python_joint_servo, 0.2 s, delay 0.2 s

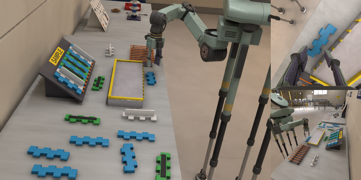R joints 62 109 -69 133 -62 91 118, 538 54 94, 0 0 -100, 69 72 0, 48. Torso joints 618. Base. Camera 373 1665 769, 14 -87 -47, -98 -19 7
arm.servo_j([1.090, 1.900, -1.210, 2.319, -1.086, 1.594, 2.059])
arm.gripper.move(0.048)
torso.move(0.618)
base.move(0.000, 0.000, 0.000)

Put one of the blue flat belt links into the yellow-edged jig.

arm.servo_j([1.072, 1.918, -1.269, 2.345, -1.116, 1.533, 2.607])
